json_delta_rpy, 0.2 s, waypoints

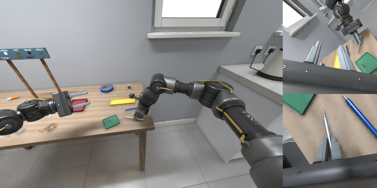R 578 -37 16, 15 40 -90, 93 -36 0, 9. L 568 196 203, 25 -97 0, -46 -12 -88, 40. Camera 137 -13 516, 80 -12 -58, -15 -99 0

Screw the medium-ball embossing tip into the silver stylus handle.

{"right": {"position": {"x": 0.0, "y": -0.8, "z": -0.2}, "grip": 0.21}, "left": {"position": {"x": 0.1, "y": 0.0, "z": -0.1}}}
